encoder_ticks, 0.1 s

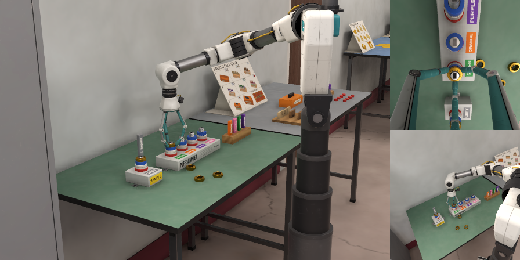R joints 63 46 -78 76 -107 77 86, 566 -255 96, 0 1 -100, -56 83 0, 33, tips 0 -23 199, 20 11 199, -20 12 200. Torso joints 474. Base. Camera 181 1844 795, 13 -95 -29, -99 -13 -2
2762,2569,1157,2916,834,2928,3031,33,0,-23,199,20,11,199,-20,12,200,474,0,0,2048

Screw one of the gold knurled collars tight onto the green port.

2755,2567,1171,2917,826,2935,3388,19,0,-1,192,-8,-2,188,7,-9,188,474,0,0,2048
